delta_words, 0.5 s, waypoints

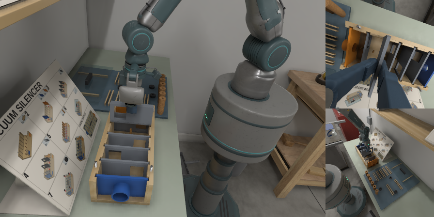R -43 445 596, 0 100 0, 2 0 -100, 8. Base. Camera 621, 8 58 81, 99 -14 0

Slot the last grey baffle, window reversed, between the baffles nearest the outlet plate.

R down 31 tipaway 0 close 8 B500500500
